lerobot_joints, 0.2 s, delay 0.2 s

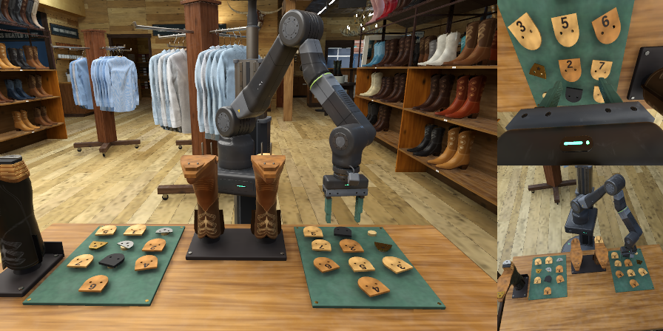R joints -60 52 82 1 45 40, 381 430 808, -1 1 -100, 32 -95 -2, 70. Torso joints 436. Base. Camera 1266 435 1209, -92 -29 -28, -30 95 -1
{"j1.pos": -59.8, "j2.pos": 52.0, "j3.pos": 82.3, "j4.pos": 1.4, "j5.pos": 45.3, "j6.pos": 40.3, "grip.pos": 64, "t1.pos": 435.9, "forward.pos": 0.0, "left.pos": 0.0, "turn_left.pos": 0.0}

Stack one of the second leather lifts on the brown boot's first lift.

{"j1.pos": -61.0, "j2.pos": 59.7, "j3.pos": 77.5, "j4.pos": 1.5, "j5.pos": 42.1, "j6.pos": 41.3, "grip.pos": 64, "t1.pos": 435.9, "forward.pos": -0.1, "left.pos": 0.1, "turn_left.pos": 0.0}
